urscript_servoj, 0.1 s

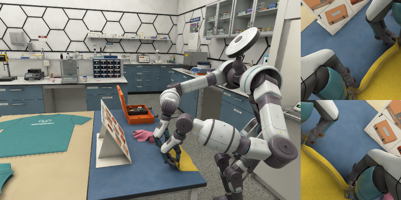R joints 101 5 -85 83 59 -80 56, 684 247 830, -33 -10 -94, 86 37 -35, 0, tips 23 49 154, 33 69 153, 11 65 157. L joints 54 55 -20 103 59 -88 15, 664 427 829, -35 1 -94, -93 13 35, 0, tips 22 -45 153, 34 -60 154, 8 -60 153. Torso joints 421. Base. Camera 903 1322 1445, -10 -95 -28, -99 10 3
servoj([1.7600, 0.0817, -1.4810, 1.4427, 1.0369, -1.3965, 0.9694]) # right
rq_move(255) # right
set_thumb([0.023, 0.049, 0.154]) # right
set_index([0.033, 0.069, 0.153]) # right
set_middle([0.011, 0.065, 0.157]) # right
servoj([0.9353, 0.9653, -0.3453, 1.7932, 1.0236, -1.5375, 0.2672]) # left
rq_move(255) # left
set_thumb([0.022, -0.045, 0.153]) # left
set_index([0.034, -0.060, 0.154]) # left
set_middle([0.008, -0.060, 0.153]) # left
set_torso([0.421])
set_base([0.000, 0.000, 0.0000])

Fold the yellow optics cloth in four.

servoj([1.7672, 0.0593, -1.4754, 1.3517, 1.0459, -1.3619, 0.9082]) # right
set_thumb([0.023, 0.071, 0.147]) # right
set_index([0.033, 0.068, 0.152]) # right
set_middle([0.008, 0.052, 0.150]) # right
servoj([1.0013, 0.9236, -0.3767, 1.7114, 0.9960, -1.5365, 0.2256]) # left
set_thumb([0.023, -0.062, 0.147]) # left
set_index([0.031, -0.052, 0.151]) # left
set_middle([0.008, -0.055, 0.151]) # left
set_base([0.000, 0.000, 0.0001])
